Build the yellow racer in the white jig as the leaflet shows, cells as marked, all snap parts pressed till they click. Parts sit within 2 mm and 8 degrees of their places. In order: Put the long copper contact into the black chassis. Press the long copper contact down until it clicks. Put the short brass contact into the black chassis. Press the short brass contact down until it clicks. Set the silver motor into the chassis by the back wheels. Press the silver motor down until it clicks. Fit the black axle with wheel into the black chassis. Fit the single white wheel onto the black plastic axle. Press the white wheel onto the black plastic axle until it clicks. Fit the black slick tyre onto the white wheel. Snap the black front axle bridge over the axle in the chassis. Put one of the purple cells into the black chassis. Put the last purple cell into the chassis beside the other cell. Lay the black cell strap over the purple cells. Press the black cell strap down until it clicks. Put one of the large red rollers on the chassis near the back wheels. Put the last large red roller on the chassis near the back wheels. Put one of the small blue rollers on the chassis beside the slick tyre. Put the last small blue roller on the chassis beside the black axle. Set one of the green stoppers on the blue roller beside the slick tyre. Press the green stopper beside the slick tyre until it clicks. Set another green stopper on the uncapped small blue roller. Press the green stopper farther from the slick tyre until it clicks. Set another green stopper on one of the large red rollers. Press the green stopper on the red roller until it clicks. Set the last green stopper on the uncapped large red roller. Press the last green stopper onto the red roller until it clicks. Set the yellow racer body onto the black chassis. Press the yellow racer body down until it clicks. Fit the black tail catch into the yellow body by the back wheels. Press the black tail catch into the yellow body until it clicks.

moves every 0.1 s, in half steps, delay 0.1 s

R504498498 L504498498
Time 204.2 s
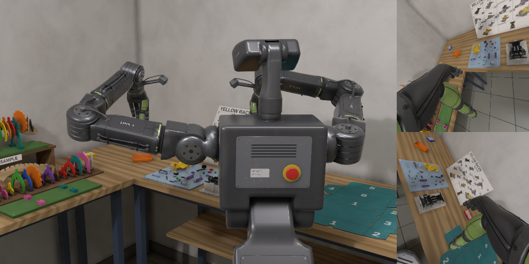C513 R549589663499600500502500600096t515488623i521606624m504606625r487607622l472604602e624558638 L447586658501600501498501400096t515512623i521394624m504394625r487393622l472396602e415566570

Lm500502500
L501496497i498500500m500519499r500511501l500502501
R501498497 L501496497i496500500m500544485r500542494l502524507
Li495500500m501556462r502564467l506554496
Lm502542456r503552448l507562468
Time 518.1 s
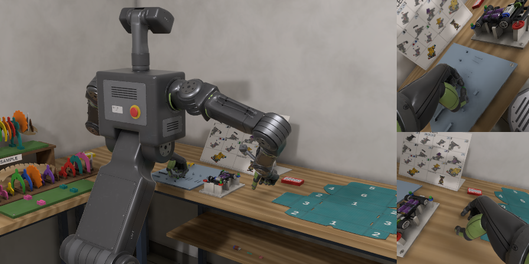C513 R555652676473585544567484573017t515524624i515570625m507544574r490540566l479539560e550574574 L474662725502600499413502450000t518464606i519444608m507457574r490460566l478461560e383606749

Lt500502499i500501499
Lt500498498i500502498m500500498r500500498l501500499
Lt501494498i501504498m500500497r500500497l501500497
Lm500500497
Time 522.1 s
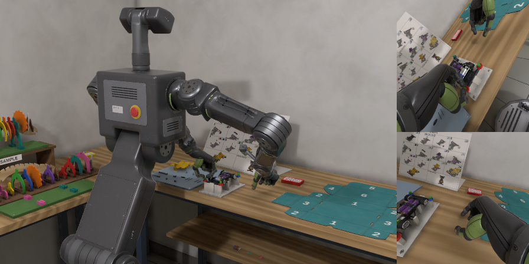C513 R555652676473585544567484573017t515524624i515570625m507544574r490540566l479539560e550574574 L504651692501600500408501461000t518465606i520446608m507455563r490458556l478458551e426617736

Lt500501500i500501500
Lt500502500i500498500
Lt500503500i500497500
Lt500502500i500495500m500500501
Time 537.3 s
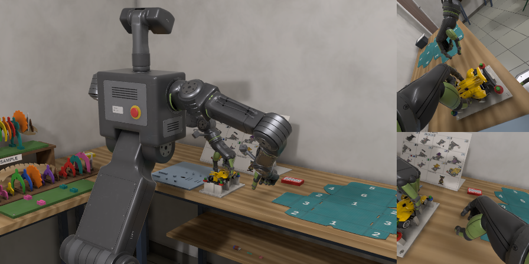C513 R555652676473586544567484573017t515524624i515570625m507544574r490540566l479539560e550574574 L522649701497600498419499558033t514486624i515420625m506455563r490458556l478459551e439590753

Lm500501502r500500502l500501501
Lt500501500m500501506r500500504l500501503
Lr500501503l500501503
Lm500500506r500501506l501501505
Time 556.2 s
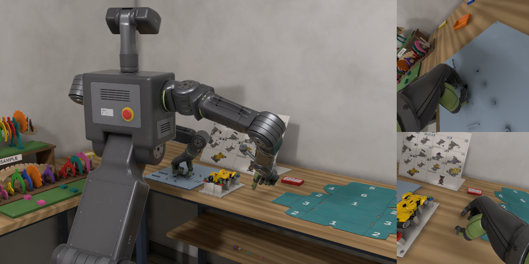C513 R555652676472585544567484572017t515524624i515570625m507544574r490540566l479539560e546573575 L479664731501600500583499444000t518465606i519446607m507457573r490460565l479461558e428599730

Lt500497499i500503499l501500497
Lm500500497r500500497
Lm500500497r500500497l500500498
Lm500500497l500500498
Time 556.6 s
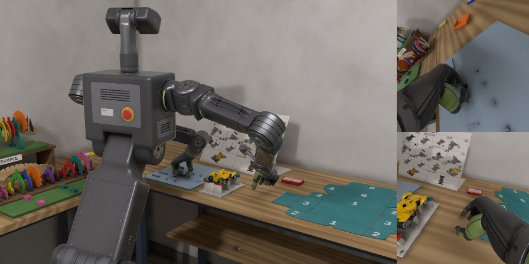C513 R555652676472585544567484572017t515524624i515570625m507544574r490540566l479539560e546573575 L479664731501600500583499444000t517465606i519446607m507457570r490460562l479461556e428599730

hold
Lm500500498r500499498l500500499
Lt500499500i500501500m500500501r500499500
Lt500501500i500499500r500500501l500500501
Lt500503501i500497500
Lt500506501i499495500
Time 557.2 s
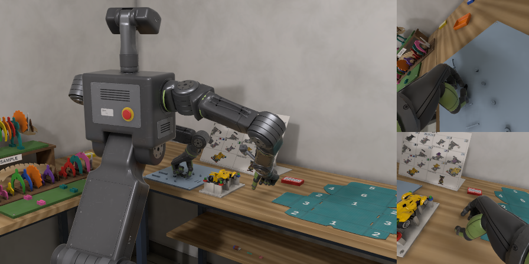C513 R555652676472585544567484572017t515524624i515570625m507544574r490540566l479539560e546573575 L479664731501600500583499444000t517465606i519446607m507457568r490460560l478460554e428599730

Lt499513502i498484501m500500502r500500502l500500502
Lt499514502i498487501m500501503r500499503
Lt500514502m500500505r500499503l500500503
Lt500510500r500500502
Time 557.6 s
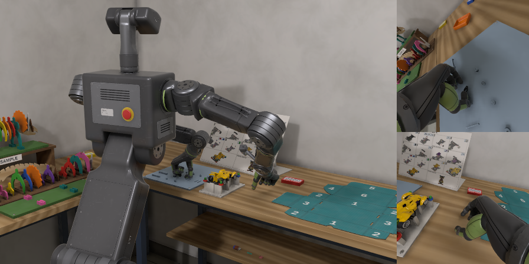C513 R555652676472585544567484572017t515524624i515570625m507544574r490540566l479539560e546573575 L479664731501600500583499444015t517474606i517433608m507457570r490460562l478461556e428599730

Lr500500502
Lr500500502l501500501
Lt501505500m499500501r500500502l501500501
Lt502504501
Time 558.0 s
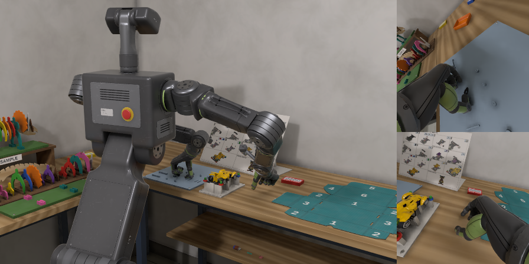C513 R555652676472585544567484572017t515524624i515570625m507544574r490540566l479539560e546573575 L479664731501600500583499444021t516480606i517431608m507457573r490459565l478461559e428599730

hold
Lt502503501
hold
hold
Lt501503501
hold
L499502498t501502501
hold
Lt500502501
hold
hold
Lt500502501
hold
Lt500501501
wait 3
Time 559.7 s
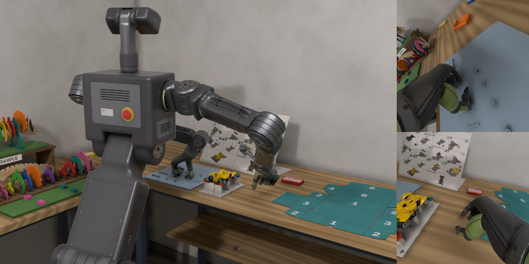C513 R555652676472585544567484572017t515524624i515570625m507544574r490540566l479539560e546573575 L479664731501600500583499444019t517478606i517431608m506457574r490460566l479461559e428599730

hold
Lt500501501
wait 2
L497492499t499500501
L497484499502500499500
Lt499499500
Lt500498500
hold
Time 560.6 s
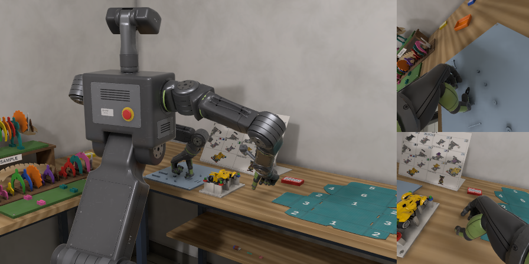C513 R555652676472585544567484572017t515524624i515570625m507544574r490540566l479539560e546573575 L479662731502600501583499444019t516478607i517431608m506457574r490460566l479461559e427598730

hold
L500488500500502500500t501495500i501505500
L498482501500506500500
L499486503501518502500
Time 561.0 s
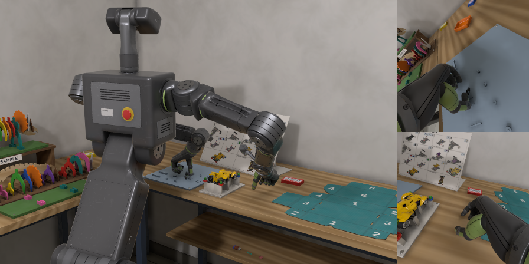C513 R555652676472585544567484572017t515524624i515570625m507544574r490540566l479539560e546573575 L479661731501600501582499443015t517474607i517433608m506457574r490460566l479461559e427598731

L498492505503532501500t501498500
L499496507504540503500t500500499i500502499m500500499r500500499
L500500509505544504500t500499500i499500500m500499500r499500500
L499502507504546503500t500500499i500502499r500500499
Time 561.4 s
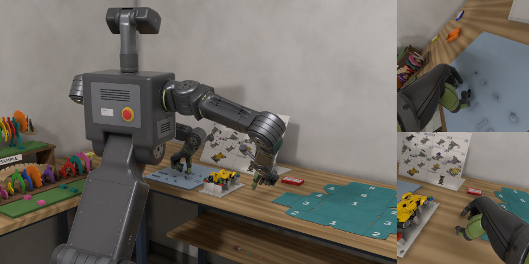C513 R555652676472585544567484572017t515524624i515570625m507544574r490540566l479539560e546573575 L479660733500600503565502424010t518471606i518436607m506457574r490460566l479461559e426595733

L499504507504542503500t500499500i500499500m500500501r500500501
L499506507504534503500
L499508503501522502500
L498506501500512500500
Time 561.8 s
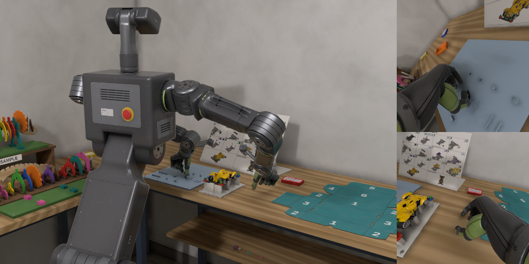C513 R555652676472585544567484572017t515524624i515570625m507544574r490540566l479539560e546573575 L479661734498600506541506409010t517470606i518435607m506457574r490460566l479461559e424593736

hold
hold
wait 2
L497500499502498499500
L497502499
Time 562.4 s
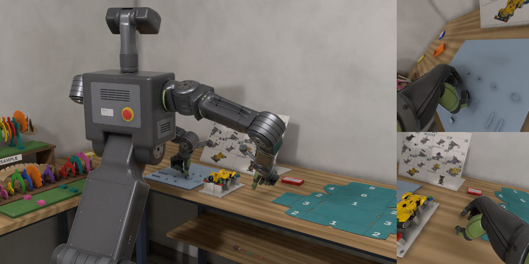C513 R555652676472585544567484572017t515524624i515570625m507544574r490540566l479539560e546573575 L479662734499600506538506408010t517470606i518435607m506457574r490460567l479461559e423593736

L499504498
L499504498
L497502499
L497502499
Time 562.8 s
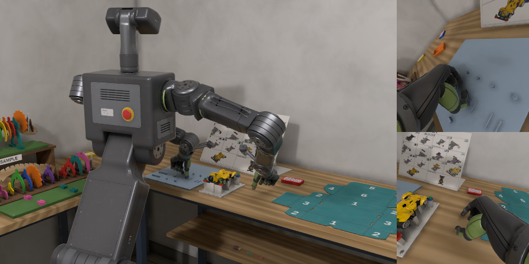C513 R555652676472585544567484572017t515524624i515570625m507544574r490540566l479539560e546573575 L480663734499600506538506408010t517470606i518435607m506457574r490460567l479461559e423593736

hold
L497498499
Lt500501501
hold
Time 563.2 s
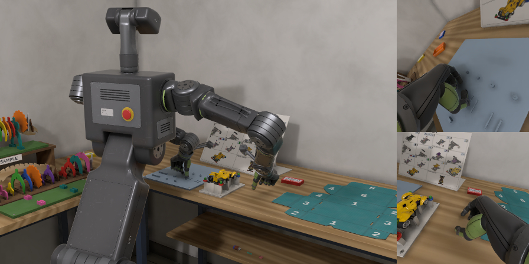C513 R555652676472585544567484572017t515524624i515570625m507544574r490540566l479539560e546573575 L480663734499600506538506408010t517470606i518435607m506457574r490460567l479461559e423594736

hold
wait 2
L496498500
L495498503
L493500504
